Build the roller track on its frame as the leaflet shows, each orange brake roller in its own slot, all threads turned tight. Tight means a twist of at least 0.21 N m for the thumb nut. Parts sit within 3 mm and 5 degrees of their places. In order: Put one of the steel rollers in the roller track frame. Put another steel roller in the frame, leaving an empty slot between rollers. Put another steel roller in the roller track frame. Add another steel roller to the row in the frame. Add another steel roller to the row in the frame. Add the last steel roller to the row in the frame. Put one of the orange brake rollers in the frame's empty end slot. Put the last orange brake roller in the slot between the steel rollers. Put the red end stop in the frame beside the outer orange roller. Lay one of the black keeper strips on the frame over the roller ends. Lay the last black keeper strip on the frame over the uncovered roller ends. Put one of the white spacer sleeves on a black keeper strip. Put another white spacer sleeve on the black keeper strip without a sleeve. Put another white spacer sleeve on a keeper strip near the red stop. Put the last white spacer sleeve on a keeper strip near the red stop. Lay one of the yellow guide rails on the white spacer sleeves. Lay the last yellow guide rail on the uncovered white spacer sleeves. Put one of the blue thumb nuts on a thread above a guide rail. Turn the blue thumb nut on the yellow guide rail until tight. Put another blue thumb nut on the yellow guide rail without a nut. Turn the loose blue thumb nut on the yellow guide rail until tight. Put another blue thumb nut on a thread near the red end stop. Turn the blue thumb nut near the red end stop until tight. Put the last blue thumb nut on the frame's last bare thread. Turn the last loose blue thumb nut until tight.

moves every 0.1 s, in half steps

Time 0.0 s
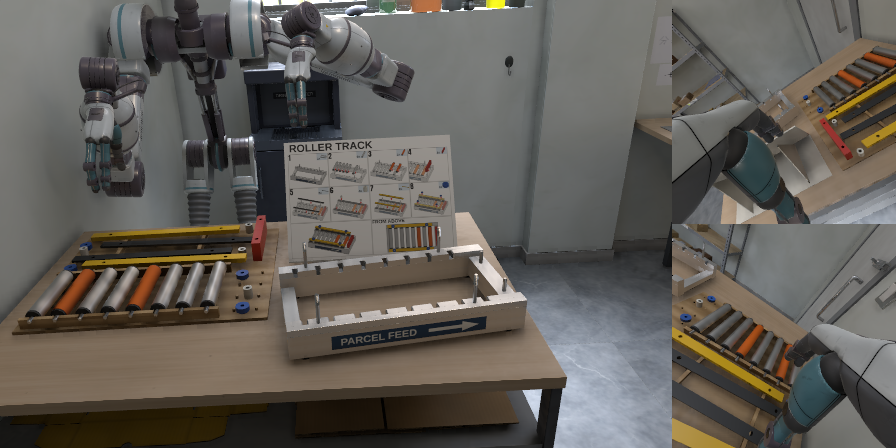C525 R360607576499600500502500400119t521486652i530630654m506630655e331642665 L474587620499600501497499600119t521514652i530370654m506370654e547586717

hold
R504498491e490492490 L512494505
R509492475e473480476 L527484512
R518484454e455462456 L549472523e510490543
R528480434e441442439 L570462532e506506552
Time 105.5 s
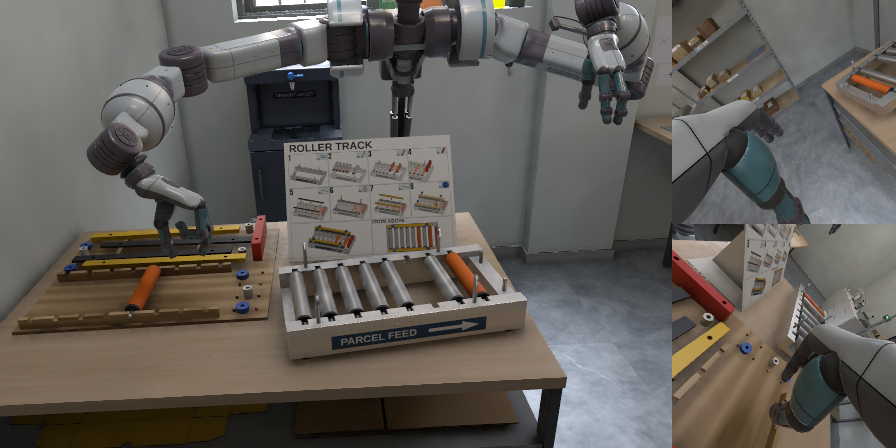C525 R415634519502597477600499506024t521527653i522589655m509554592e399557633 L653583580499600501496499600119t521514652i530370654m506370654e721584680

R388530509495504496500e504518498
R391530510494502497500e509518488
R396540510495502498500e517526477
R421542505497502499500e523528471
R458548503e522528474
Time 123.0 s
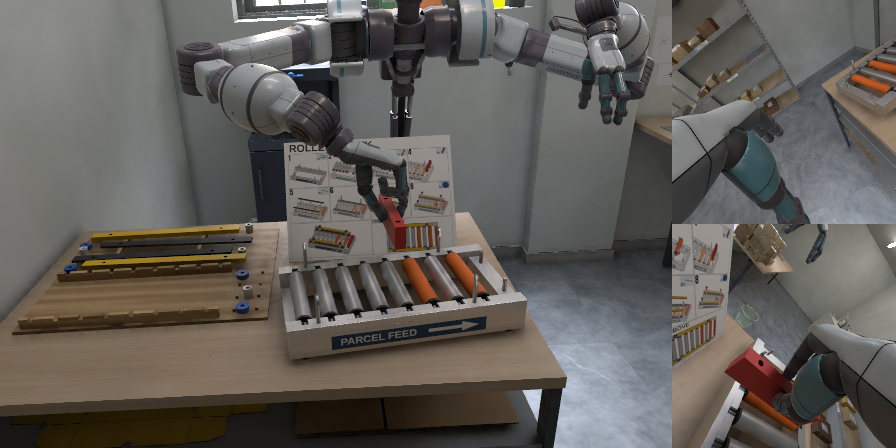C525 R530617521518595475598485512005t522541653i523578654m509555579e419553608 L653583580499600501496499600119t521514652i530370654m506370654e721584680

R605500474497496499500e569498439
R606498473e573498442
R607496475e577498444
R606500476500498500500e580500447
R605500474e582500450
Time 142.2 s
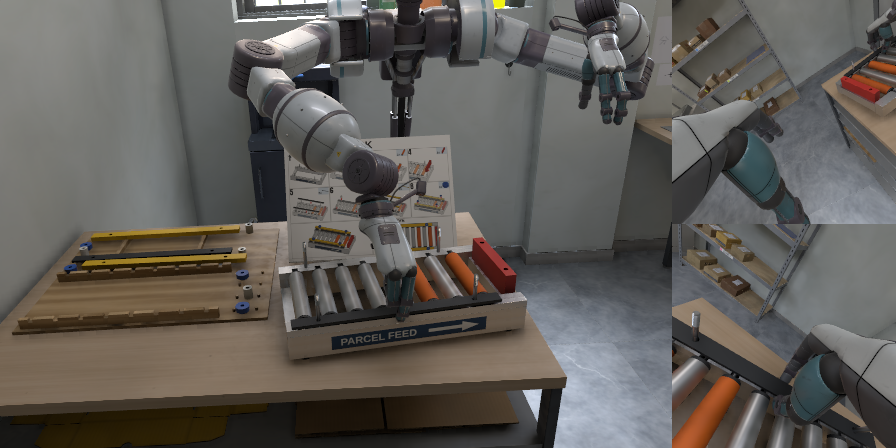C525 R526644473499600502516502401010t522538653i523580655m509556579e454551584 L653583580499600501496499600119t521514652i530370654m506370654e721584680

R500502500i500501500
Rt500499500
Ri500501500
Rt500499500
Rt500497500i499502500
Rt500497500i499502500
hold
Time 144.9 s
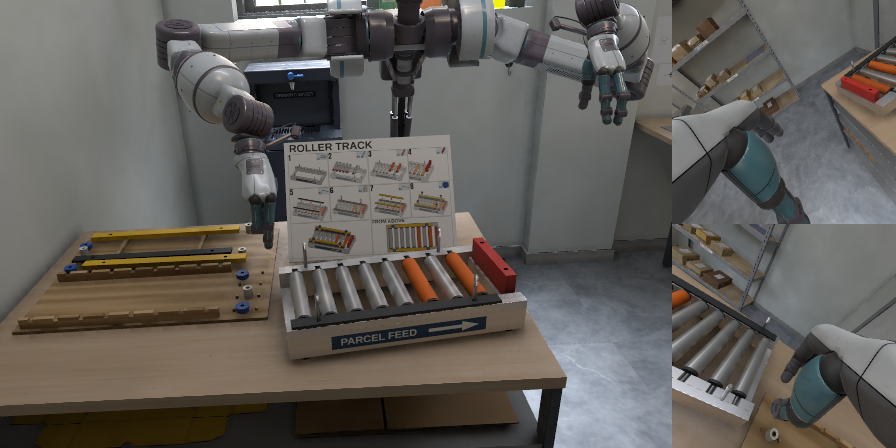C525 R460623515500600497511497401015t521533653i523583655m509554593e399541634 L653583580499600500496499600119t521514652i530370654m506370654e721585680

R407504558
R407514560500502500500
R407516558
R407518558500502500500
R407522558497502499500
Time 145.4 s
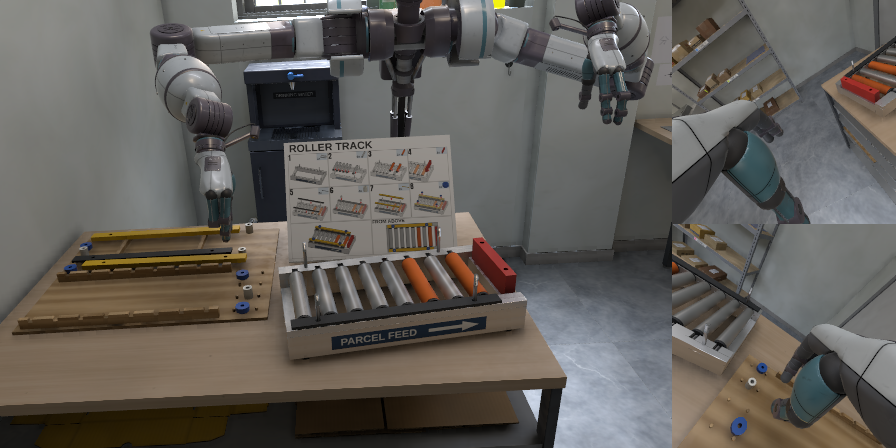C525 R436627530500600496509496401015t521533653i523583655m509554593e388545658 L653583580499600500496500600119t521514652i530370654m506370654e721584680

R409524559497504499500
R409524559
R408524557500502500500
R408526557497502499500
R408526557
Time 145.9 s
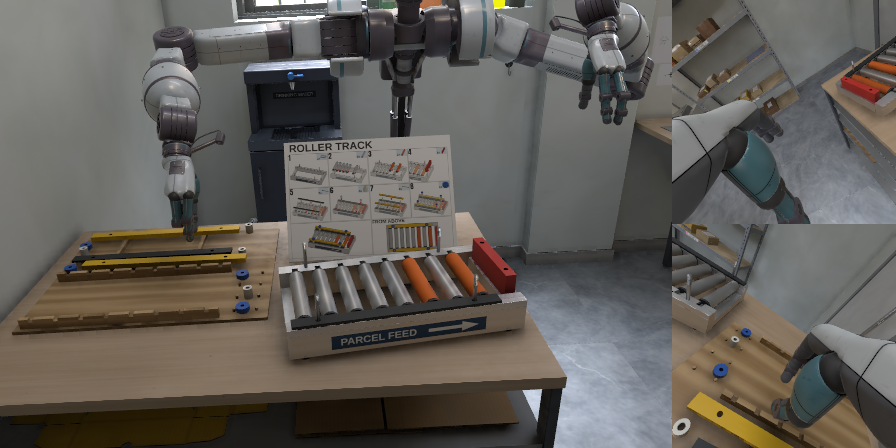C525 R412634546500600493507493400015t521533653i523583655m509554593e383549680 L653583580499600500496499600119t521514652i530370654m506370654e721584680

R407524558498502501500e496514571
R407524558e499514569
R409526559500504500500e500514566
R412524555497504499500e502512558
R415534556e502510549
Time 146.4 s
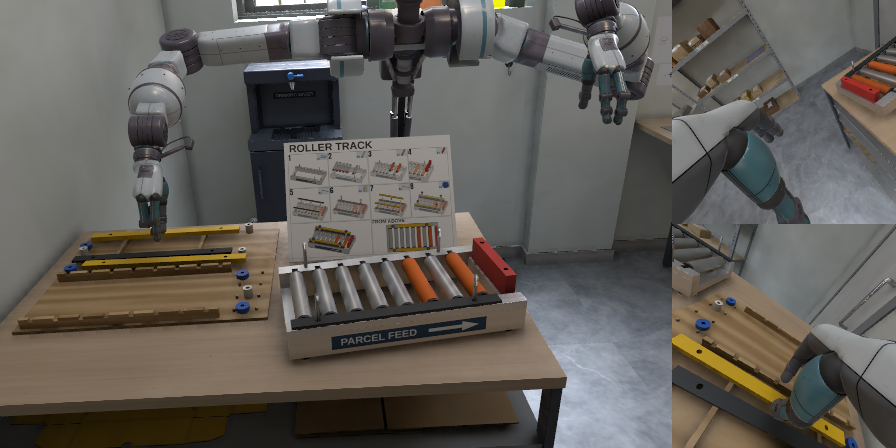C525 R388640561500600492505492400015t521533653i523583655m509554593e383553698 L653583580499600500496500600119t521514652i530370654m506370654e721584680

R434538541e501506531
R466542521
R489536506500502500500
R497518499
hold
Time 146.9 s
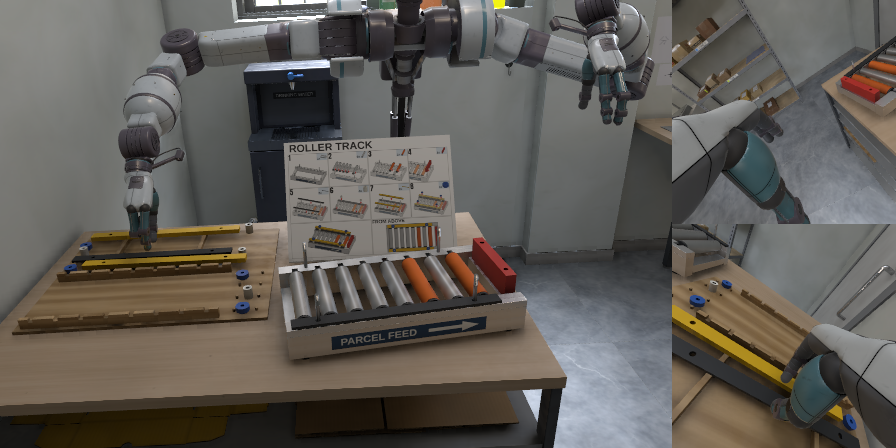C525 R381648565500600492504492400015t521533653i523583655m509554593e383553701 L653583580499600501496499600119t521514652i530370654m506370654e721584680

hold
hold
R500514500
R501528502498498501500
R501532502
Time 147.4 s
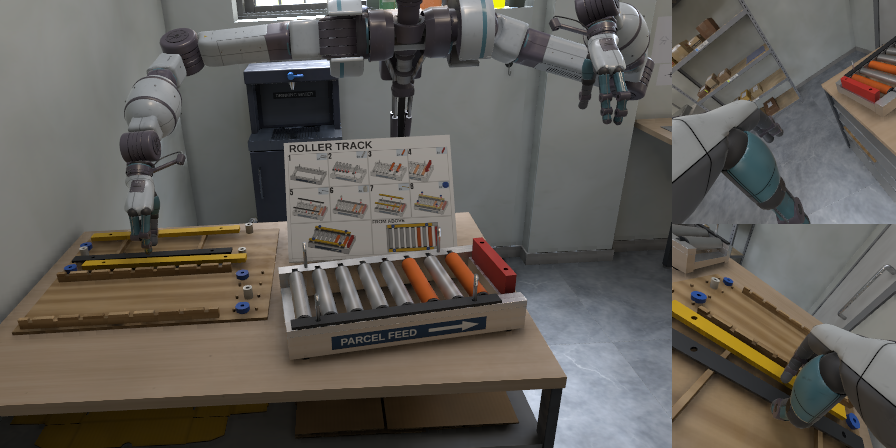C525 R381652566500600491505491401015t521533653i523583655m509554593e383553700 L653583580499600501496499600119t521514652i530370654m506370654e721584680

R501528502
R500524500
R500520500
R498512501
R498506501
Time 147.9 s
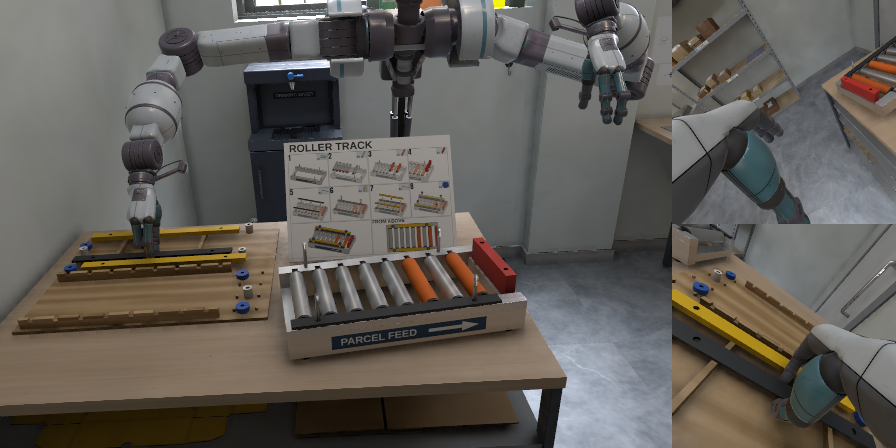C525 R381657566500600491505491401015t521533653i523583655m509554593e383553697 L653583580499600501496499600119t521514652i530370654m506370654e721584680

hold
Rt500502500i500499500
Rt500505500i501495500
hold
Rt500504500i501495500
Rt500502499i500497499m500500499
Rt501506498i501493498m500500497
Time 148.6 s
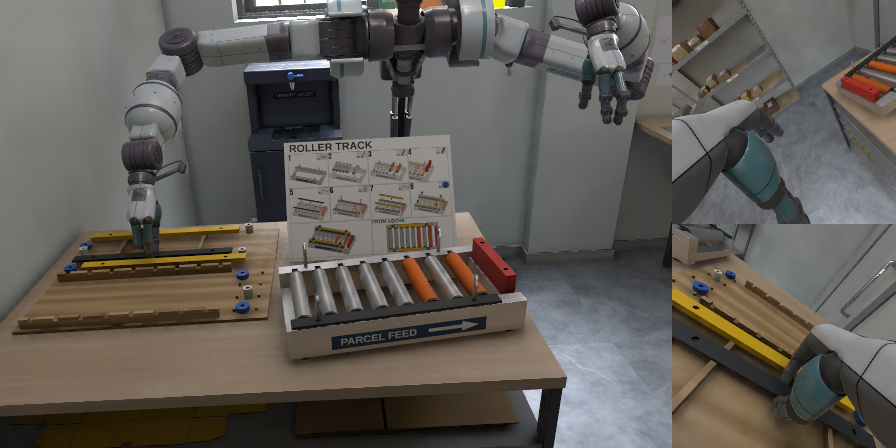C525 R381657566500600491505491401010t522536653i524579655m509554593e382553697 L653583580499600501496499600119t521514652i530370654m506370654e721584680

Rt501511497i501489497m500499496
Rt501512497m500500496
R502496499m500500496
R502480499i502490497m500500496
R500460500i502489497m500500496
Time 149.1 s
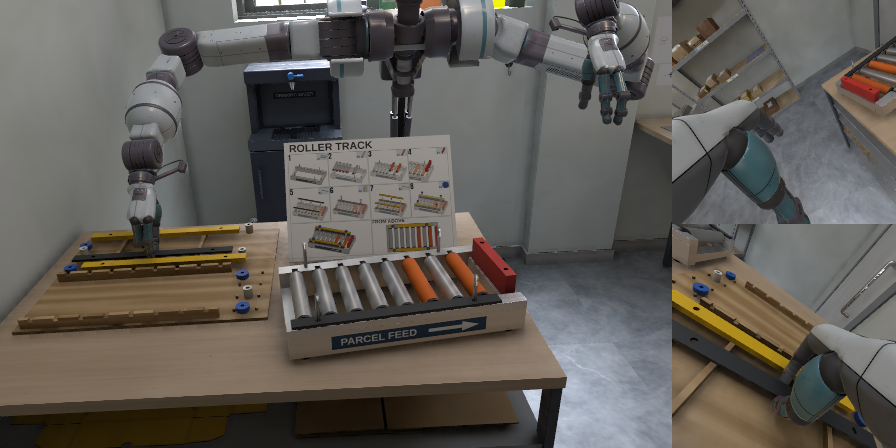C525 R381655566500600491505491401009t521537653i523578655m509554587e383553698 L653583580499600501496499600119t521514652i530370654m506370654e721584680

R500430500m500500496e504504532
R500408500e502508538
R502392499i501490497m500500496e505510534
R508394498502500499500
R537410489
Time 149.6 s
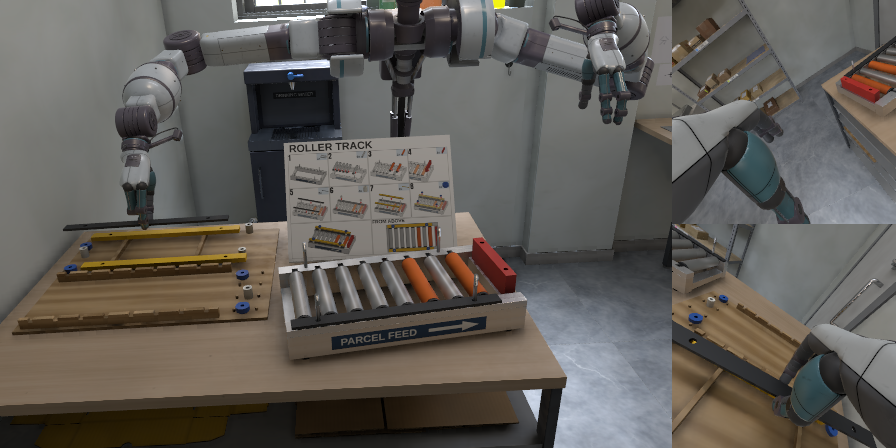C525 R381632566500600491505491401009t521537653i523578655m509554581e383554707 L653583580499600501496499600119t521514652i530370654m506370654e721584680

R568436479502498499500m500501498
R594466471
R605488467502498499500e495494466
R609500470500496500500e497496458
R608500468500496500500e500492450
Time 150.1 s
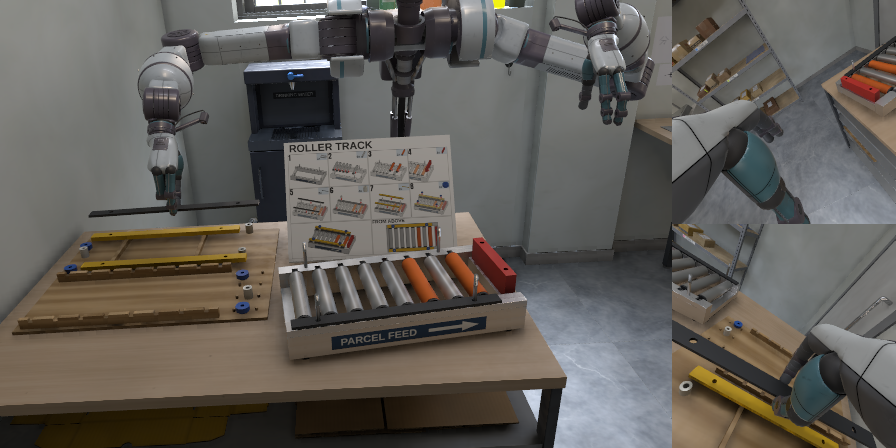C525 R405623559500600492506492401009t521537653i523578655m509555579e383553700 L653583580499600501496499600119t521514652i530370654m506370654e721585680

R609498470499496498500e500490445
R611500469499496498500e500490438
R609504470
R608500468500496500500
R608498468
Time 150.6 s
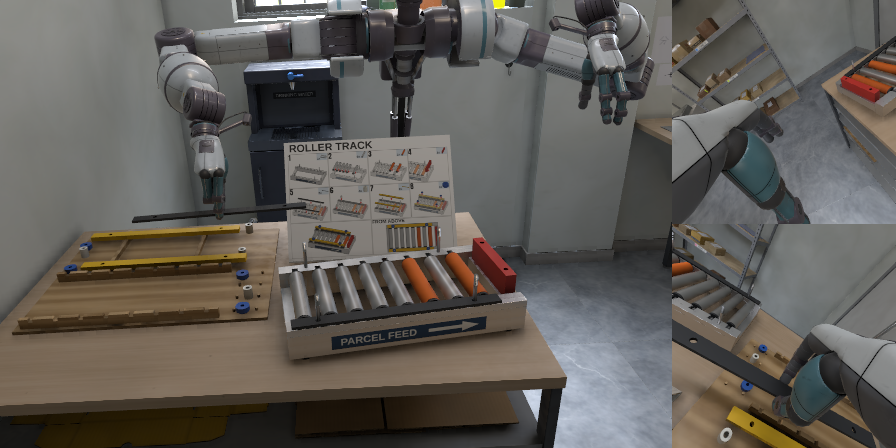C525 R433623550500600491509491401009t521537653i523578655m509555579e383550683 L653583580499600501496499600119t521514652i530370654m506370654e721584680

R609500470500496500500
R607500471e515484414
R609498470500496500500e521480409
R608498468
R609502470
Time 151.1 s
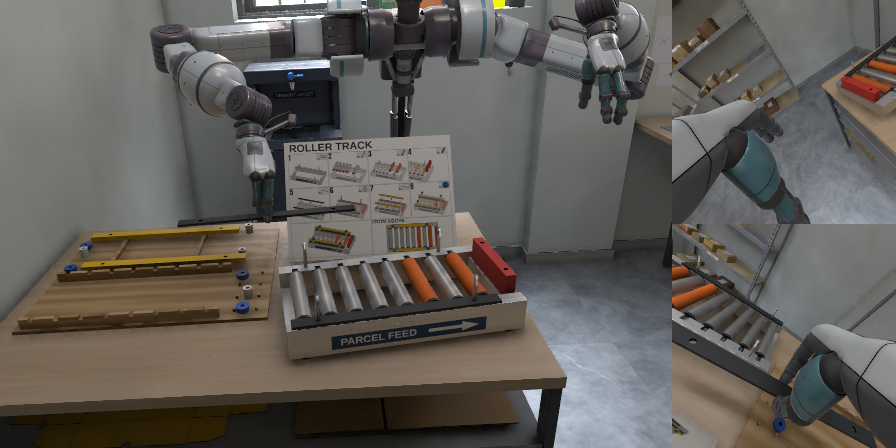C525 R462623542500600491512491401009t521537653i523578655m509555579e387546660 L653583580499600501496499600119t521514652i530370654m506370654e721584680

R609500470500498500500
R609500470500496500500e540486403
R608498468e546484401
R608498468500496500500e552490403
R609500470e553494409
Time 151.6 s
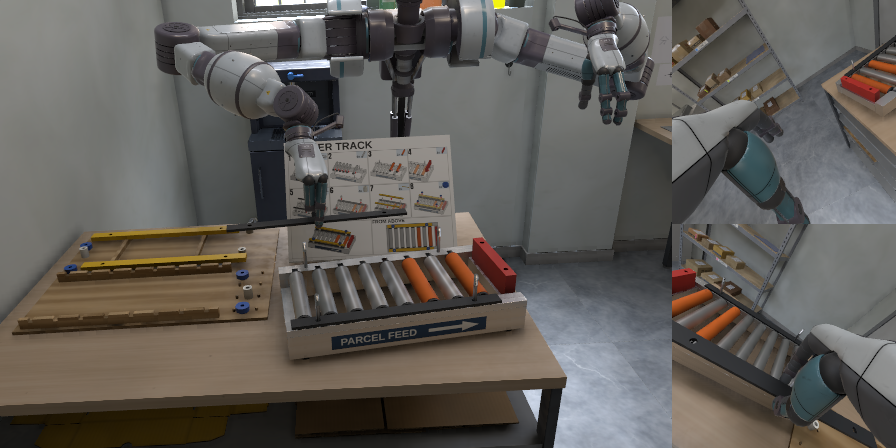C525 R491623534501600492514492401009t521537653i523578655m509555579e398543634 L653583580499600501496499600119t521514652i530370654m506370654e721584680

R607500471499496498500e562496409
R605498472e563496415
R597502474498498501500e562500422
R569512480498498501500
R535530490
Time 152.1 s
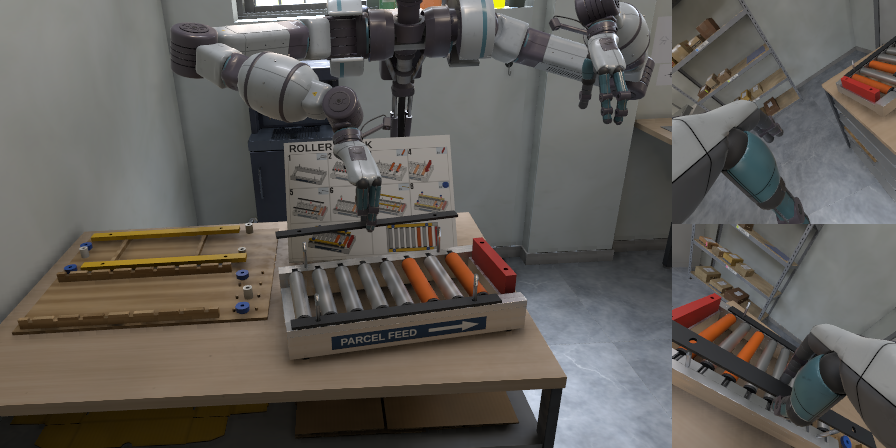C525 R516624526501600492516492402009t521537653i523578655m509555579e414542613 L654583580499600501496499600119t521514652i530370654m506370654e721584680

R511524499
hold
hold
hold
R499502498499502498500
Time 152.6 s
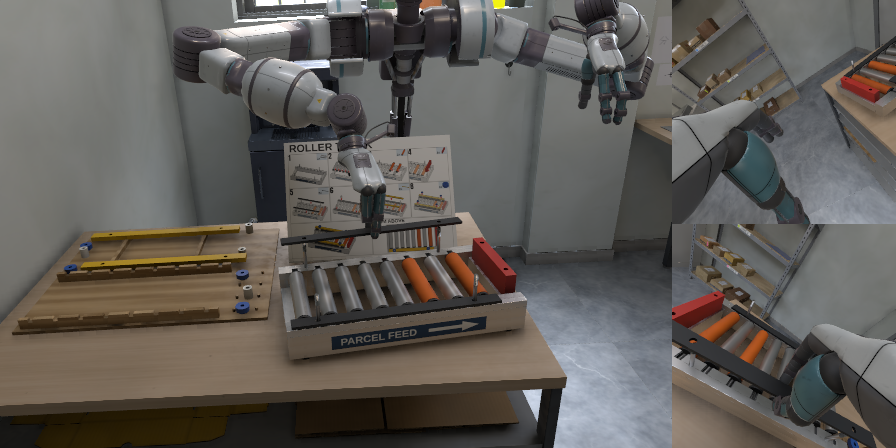C525 R518627526501600491517491402009t521537653i523578655m509555579e415544612 L653583580499600500496499600119t521514652i530370654m506370654e721584680

R498502496499504498500
R497504499
R498506501
R498512501
R500514500
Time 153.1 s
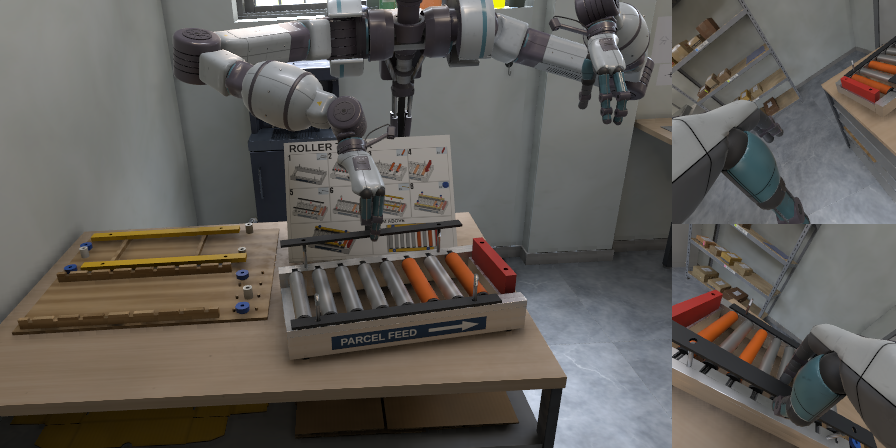C525 R517629526502600491515491402009t521537653i523578655m509555579e415546612 L653583580499600501496499600119t521514652i530370654m506370654e721584680

R500510500
hold
Rt502512497
hold
R500502500
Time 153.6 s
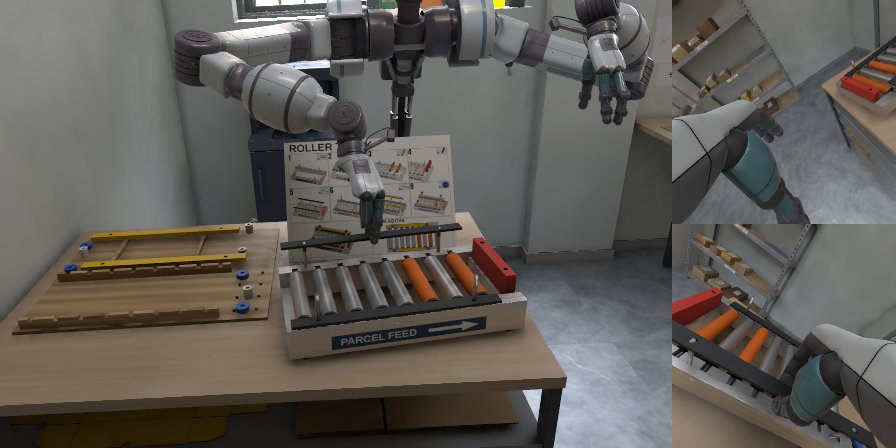C525 R517630526502600491515491402009t522537653i523578655m509555579e415546612 L653583580499600501496499600119t521514652i530370654m506370654e721584680

R500512500
R500526500e504508495
R500534500e506510494
R500536500
R501538502
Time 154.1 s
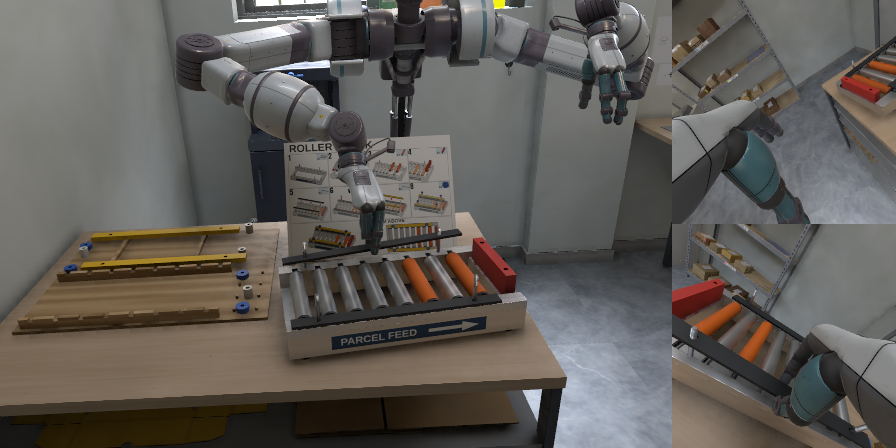C525 R517638526502600491515491402009t522537653i523578655m509555579e416549611 L653583580499600501496499600119t521514652i530370654m506370654e721584680

R501538502
R500528500
R500520500
R500510500
hold
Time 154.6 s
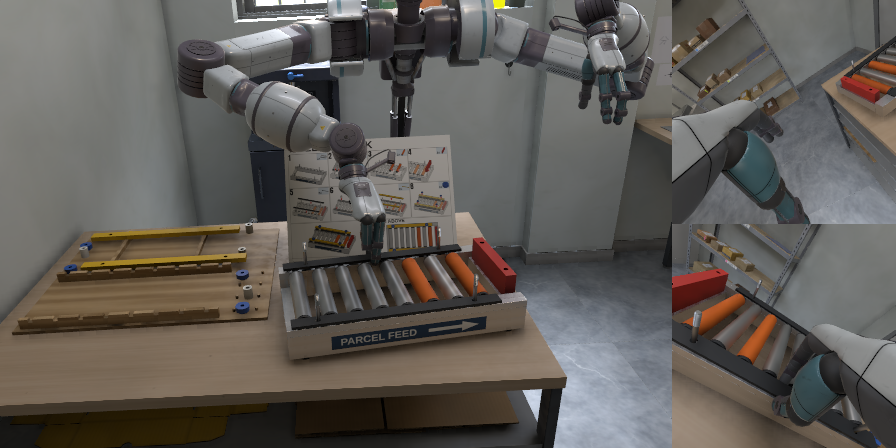C525 R517643526502600491515491402009t522537653i523578654m509555579e417553610 L653583580499600500496499600119t521514652i530370654m506370654e721584680

hold
hold
R499502498t501509498i501493498
Rt500503499i500498499
R500502500t500499500i500501500
hold
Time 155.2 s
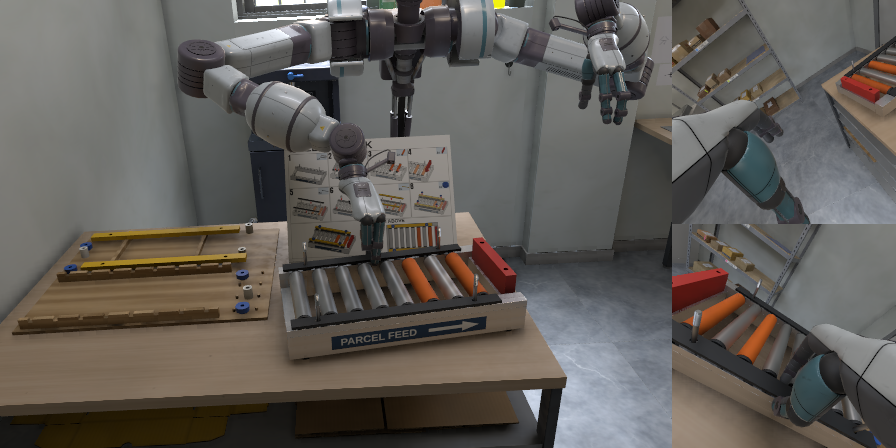C525 R517644526502600491515491402011t521536653i523579654m509555579e417553610 L653583580499600501496499600119t521514652i530370654m506370654e721584680

Rt500499500i500501500
hold
Rt500497500i499503500
hold
Ri500502500
Ri500501500m500499505
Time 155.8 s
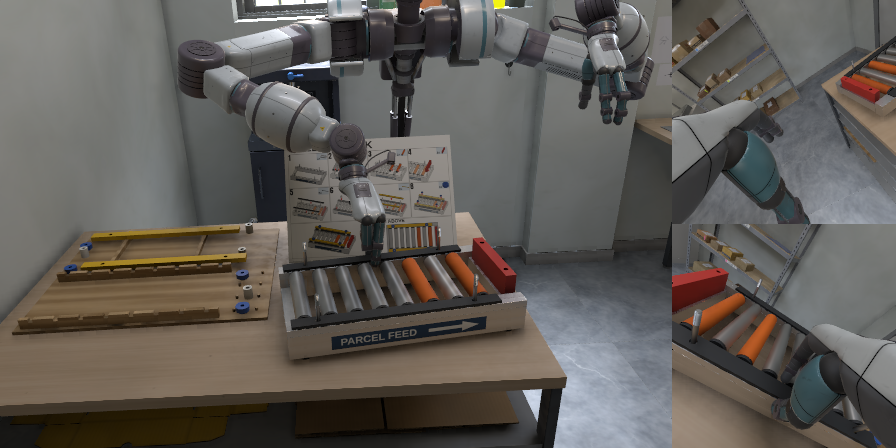C525 R517644526502600491515491402016t521532653i523582655m509555579e417553610 L653583580499600501496499600119t521514652i530370654m506370654e721584680

R500498500i500501500m500498509
R500484500m500498509
R500464500i500501500m500500507e496476502
R500436500m500502504e493460504
R495418498500498500500m499501504e488454511
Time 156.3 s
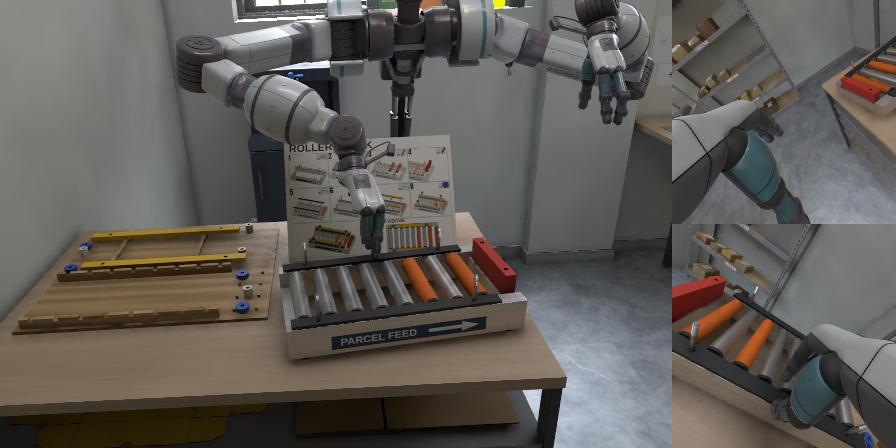C525 R517637526502600491515491402017t521532653i523584655m509554590e416549611 L653583580499600501496499600119t521514652i530370654m506370654e721584680

R470418496503490501500t500504500i500497500m500500502
R440432490503484501500t500501500i500499500m500500502
R411462487504476500500t500503500i500497500m500501500
R396486484504472500500t500499500i500501500m500500501e450482566
R390498483504470500500e458484560
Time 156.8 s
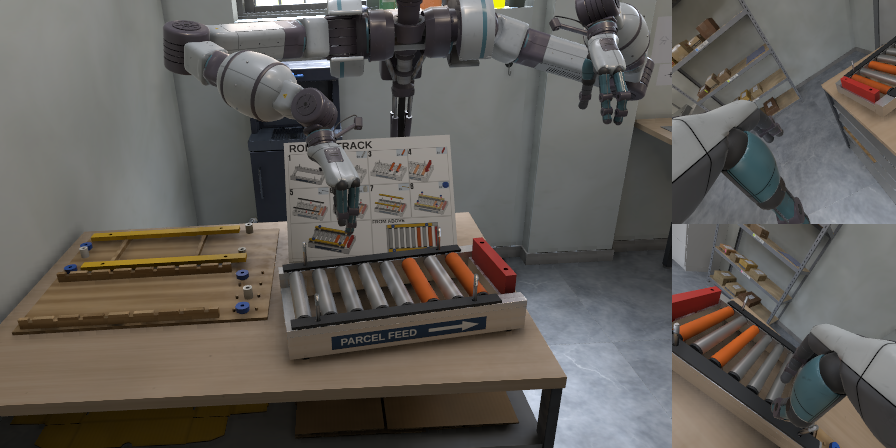C525 R500623524502600494531493405013t521534653i523582655m509554593e405541624 L653583580499600500496500600119t521514652i530370654m506370654e721585680

R392500482503470501500e464490554
R393502484504470503500e470498546
R395496483504470503500e477500538
R393500484504470503500e483508528
R391504485504470503500e487518521
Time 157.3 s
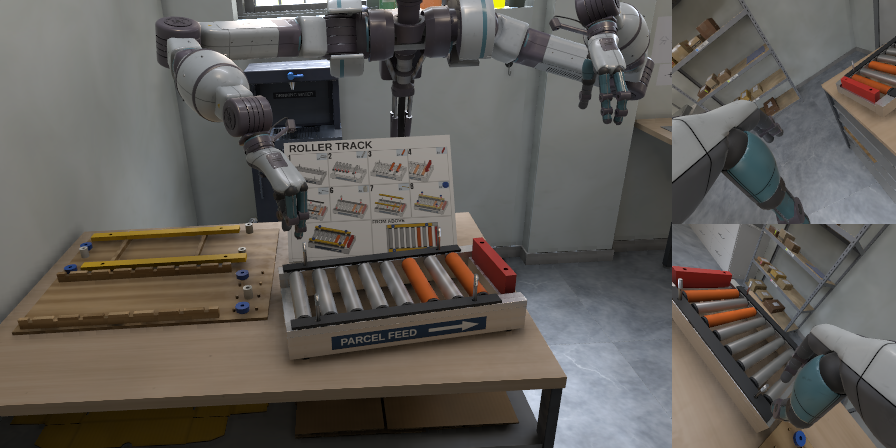C525 R472623520501600497556497417015t521533653i523583655m509554593e398540635 L654583580499600500496500600119t521514652i530370654m506370654e721584680

R393502484504470503500e492518514
R400504484504472503500
R423526488504478503500
R448550492501484502500
R474560494501492502500
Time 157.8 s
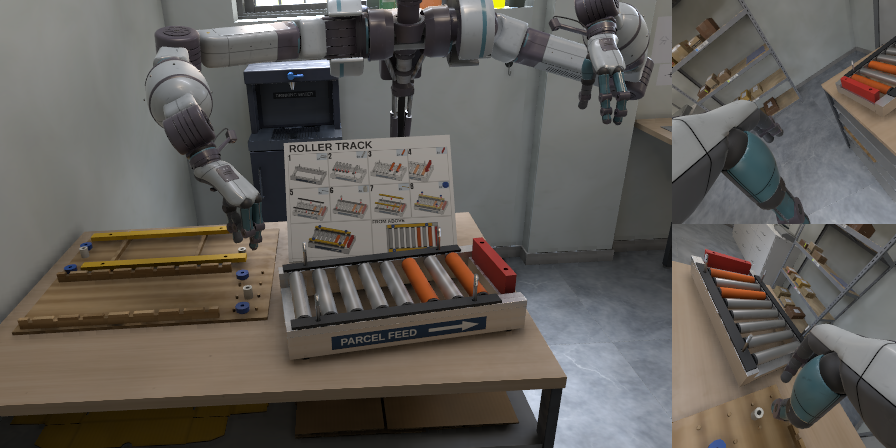C525 R449628517500600500573500432015t521533653i523583655m509554593e397546636 L653583580499600501496499600119t521514652i530370654m506370654e721584680

R490562499e507516487
R500560500e507514487
R500560500e506516490
R500554500
R500544500
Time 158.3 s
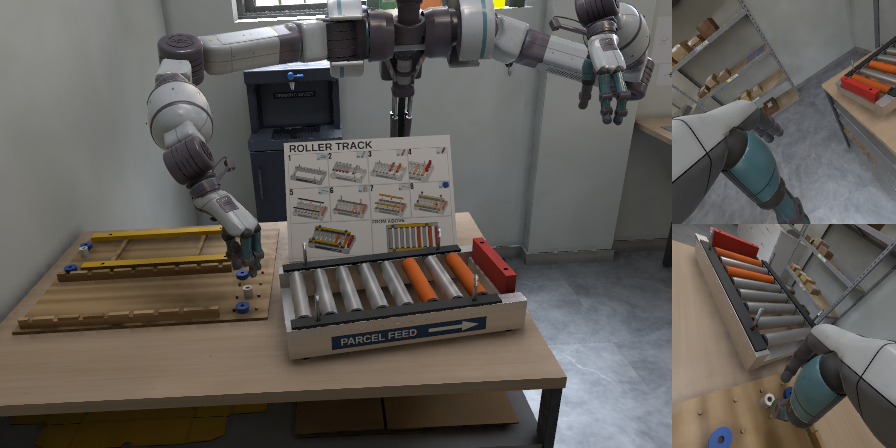C525 R448644517500600501574501432015t521533653i523583655m509554593e399551633 L653583580499600501496499600119t521514652i530370654m506370654e721585680

R500526500
hold
hold
hold
R499514503
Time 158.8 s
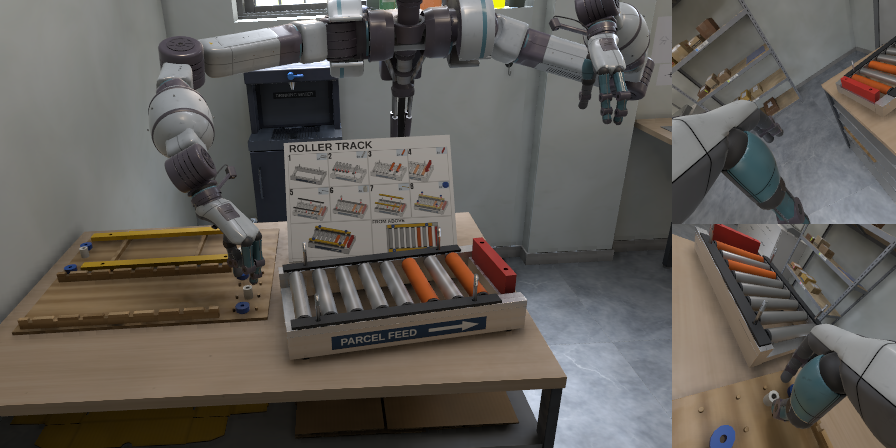C525 R448647517500600500574501432015t521533653i523583655m509554593e399552632 L653583580499600501496499600119t521514652i530370654m506370654e721584680

R499528503
R498534501
R499530498
R500526500
R501522502
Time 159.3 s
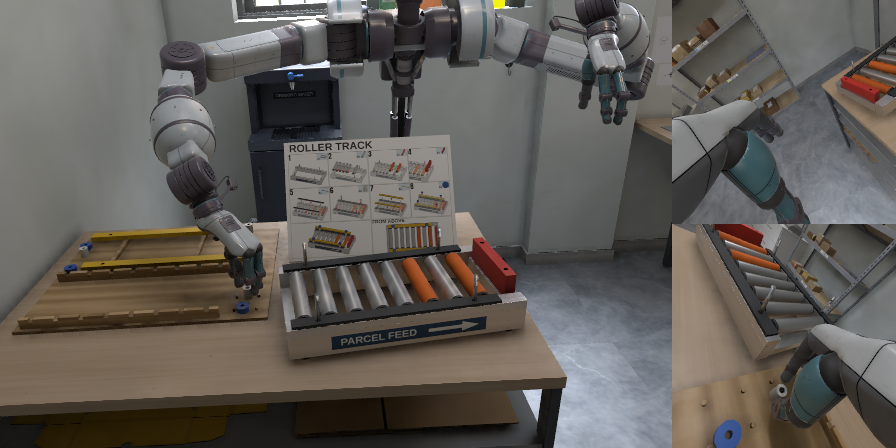C525 R448655517500600501574501432015t521533653i523583655m509554593e400556631 L653583580499600501496499600119t521514652i530370654m506370654e721585680

R500512500
hold
R500500500
Rt500501500i500499500
Rt500504500i500496500
hold
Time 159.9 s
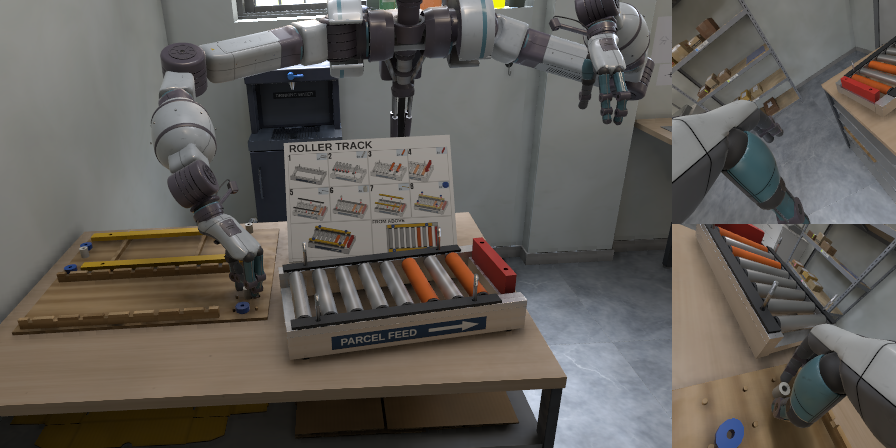C525 R448656517500600500574501432012t521535653i523581655m509554593e400557631 L653583580499600501496499600119t521514652i530370654m506370654e721584680

Rt500504500i500496500
Rt500504500i501496500
Ri501496500
Rt500504500i501496500
Rt500499500i499500500
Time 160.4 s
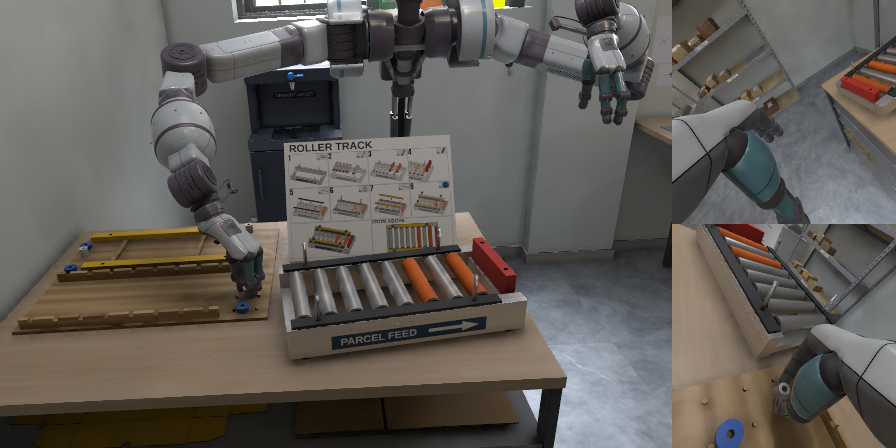C525 R448656517500600500574501432005t522539653i524577655m509554593e400557631 L653583580499600501496499600119t521514652i530370654m506370654e721584680

Rt500503499i500496499m500500498
Rt501507498i501492498m500499496
R500498500t501510497i502490497
R500482500m500500496e497486504
R500460500t500510497i501491497m500500496e495478507
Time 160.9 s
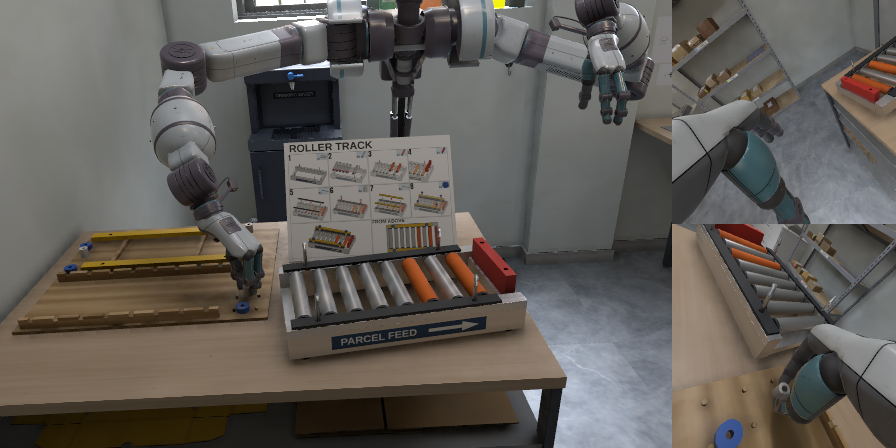C525 R448654517500600500574501432003t522541653i524575655m509554588e400556631 L653583580499600501496499600119t521514652i530370654m506370654e721585680

R500432500m500500496e490470515
R503410501m500500496e489466517
R503396501t501509498m500500496e488462520
R506390499e491462516
R530410504502502499500m500500496e494468510
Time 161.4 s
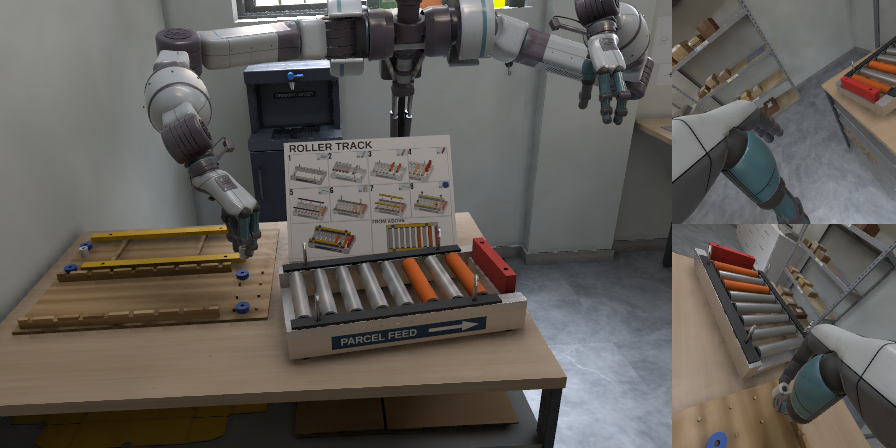C525 R449629517499600500573500432003t521541653i524575654m509554582e397547636 L653583580499600501496499600119t521514652i530370654m506370654e721584680

R557424505500504500500e497472504
R584454508500506500500e506474490
R603478509502508499500m500502498e513476479
R609490511502508499500e516480475
R600496511500506500500e519484472
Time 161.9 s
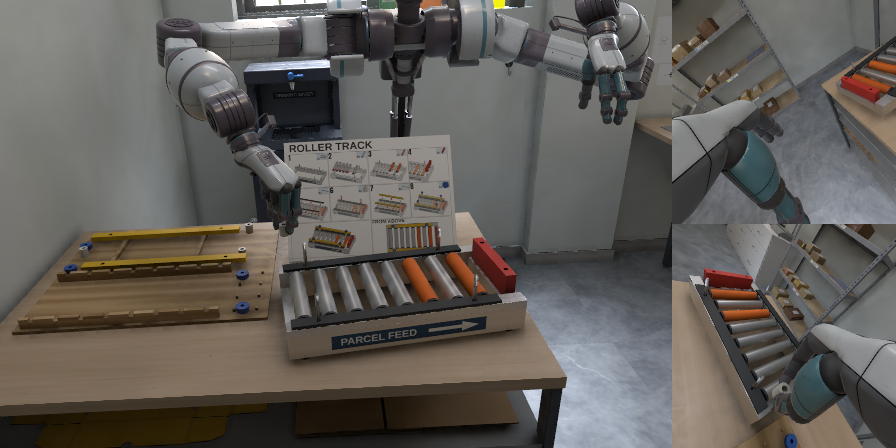C525 R473620520499600500569501427004t522541653i524575654m509556579e399540633 L654583580499600501496499600119t521514652i530370654m506370654e721584680

R568512508500504500500
R538524502
R513524502499502498500
hold
hold
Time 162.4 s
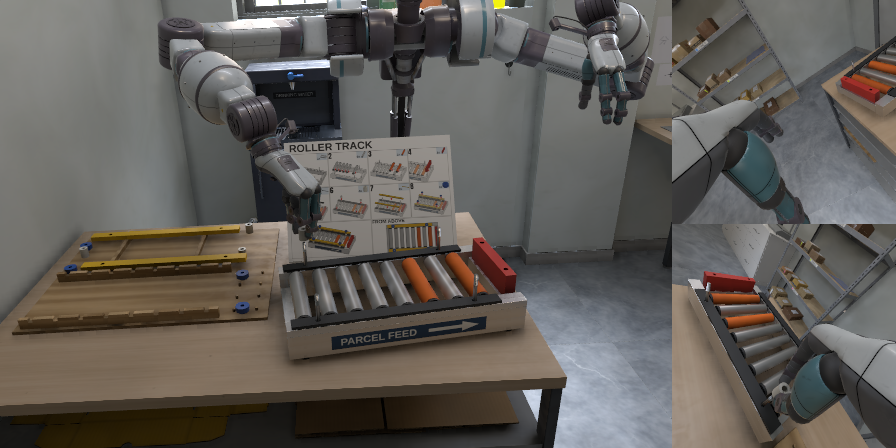C525 R481624520500600500567500426004t522541653i524575654m509556579e402540629 L653583580499600501496499600119t521514652i530370654m506370654e721584680

hold
R500508500
R500514500499500498500
R500518500
R497516499
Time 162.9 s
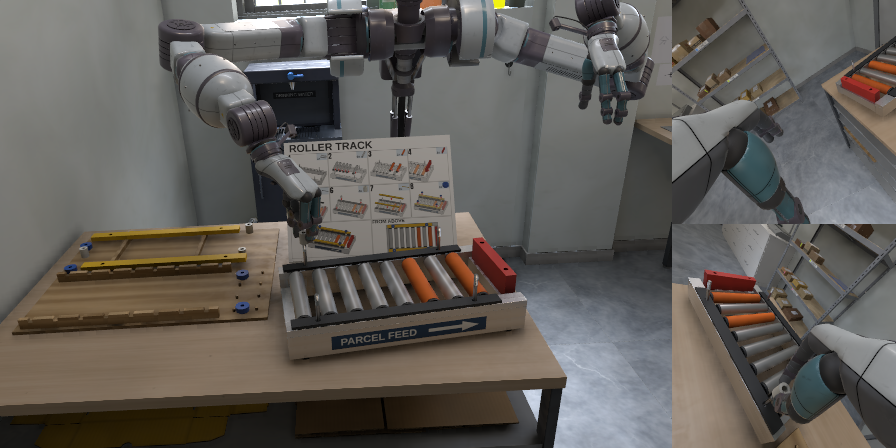C525 R481627520501600499567499426004t522541653i524575654m509556579e401541629 L653583580499600501496499600119t521514652i530370654m506370654e721584680

hold
hold
R503500501
hold
R500504500
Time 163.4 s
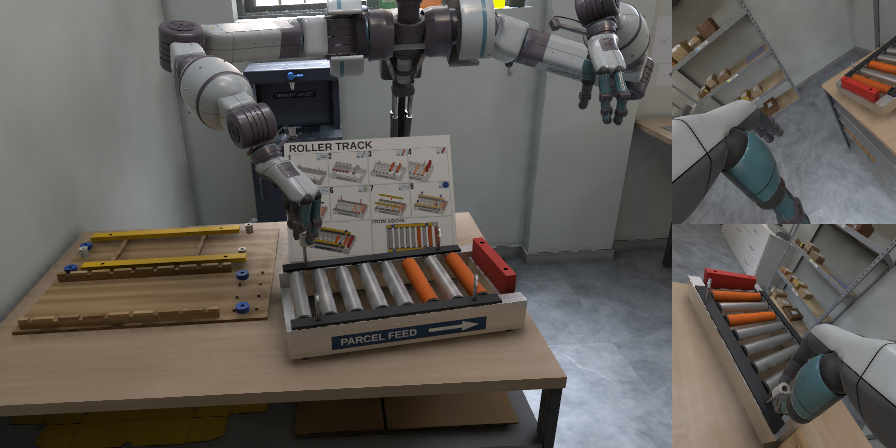C525 R481628520501600499567499426004t522541653i524575654m509556579e402541629 L653583580499600501496499600119t521514652i530370654m506370654e721584680

R500516500
R500532500
R500542500e503508494
R500544500e506508490
R500538500
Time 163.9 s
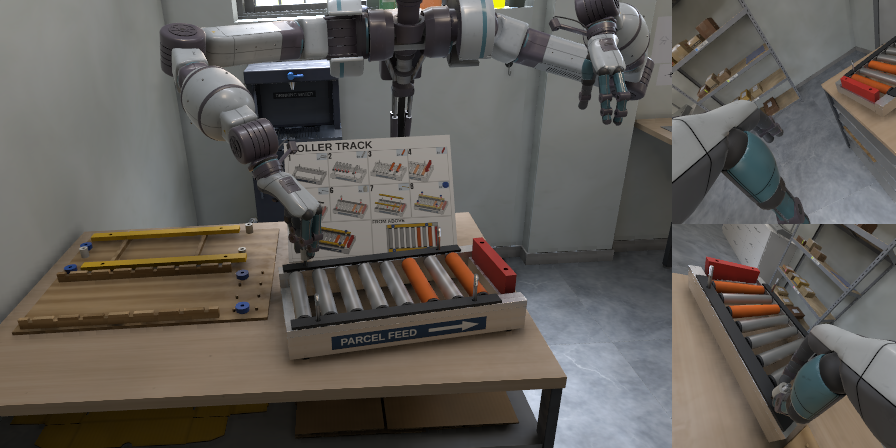C525 R481637520501600500567499426004t522541653i524575654m509556579e403543627 L653583580499600501496499600119t521514652i530370654m506370654e721584680

R498528501
R498516501
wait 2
Rt500507498i501493498
Rt500502499i500498499
Rt500499500i500501500
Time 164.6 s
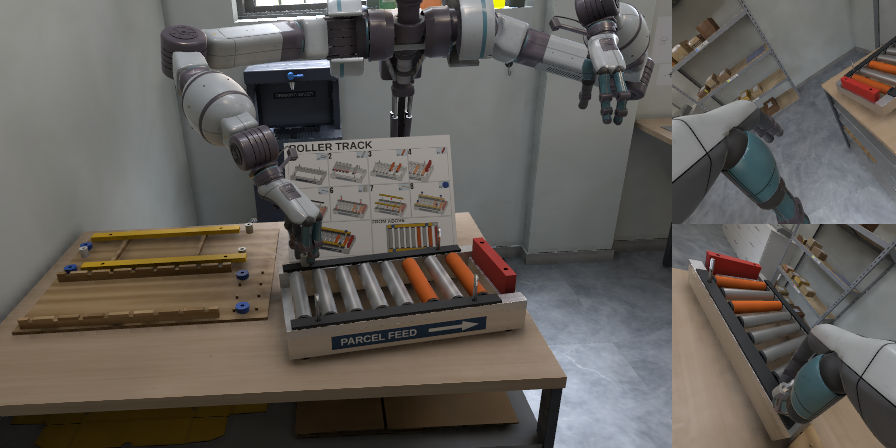C525 R481639520501600499567499426005t521540653i524575654m509556579e403545627 L653583580499600501496499600119t521514652i530370654m506370654e721584680

hold
Rt500499500
Rt500499500i500501500
Rt500497500i499503500
Ri499503500
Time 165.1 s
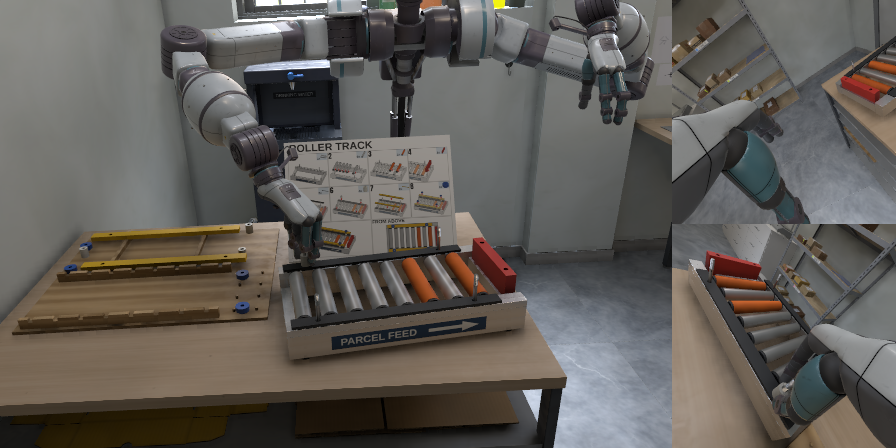C525 R481639520501600499567499426008t521538653i523578655m509556579e403545627 L653583580499600501496499600119t521514652i530370654m506370654e721584680

Rm500500502
Rt500498500i500502500m500496505
R500498500m500499509
R500484500m500499509
R500466500m500501505
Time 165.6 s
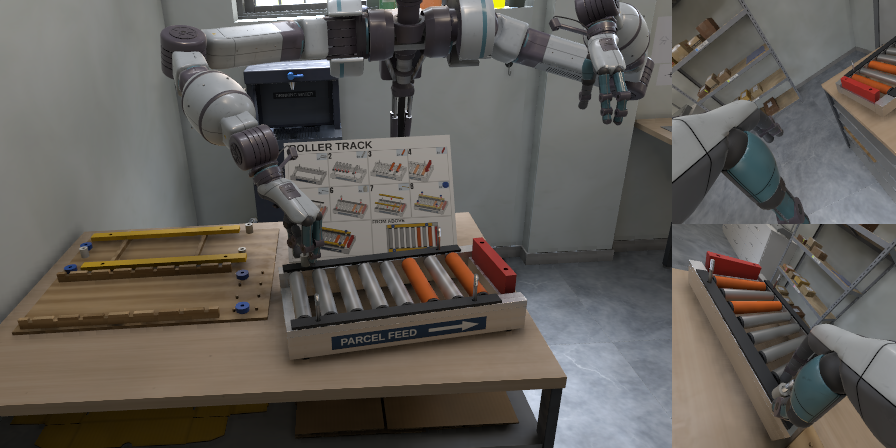C525 R481638520501600499567499426012t521535653i523581655m509554587e403545627 L653583580499600501496499600119t521514652i530370654m506370654e721584680

R498440501m500500503
R493424508500498500500t500498500i499502500m499500503e488474520
R472438532500492500500e474480544
R446464555501488502500m500501502
R429490571503486501500m500501502
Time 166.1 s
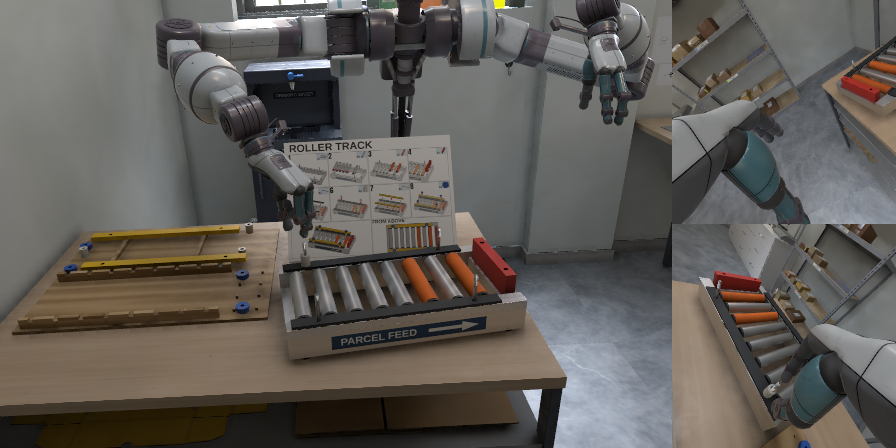C525 R475624526500600499571499429014t521533653i523583655m508554592e397541637 L654583580499600501496499600119t521514652i530370654m506370654e721584680

R426504573502484499500
R427520575502482499500
R428530572503482501500
R431538570503484501500
R433544569503484501500
